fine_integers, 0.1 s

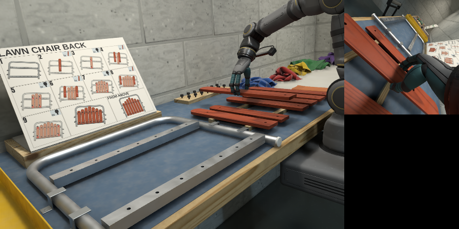R 389 43 80, 0 0 -100, 2 100 0, 45, tips 13 10 104, 20 68 105, 6 68 105. Base. Camera -169 863 289, 73 -63 -27, -67 -73 -10
38890,4284,7987,-252,-31385,-60,4522,1303,1010,10445,1960,6789,10528,561,6795,10524,0,0,0

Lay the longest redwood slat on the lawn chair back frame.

40238,9959,10165,-121,-31398,-65,3024,1380,2422,10254,1884,6133,10425,535,6045,10322,8,-1,-1
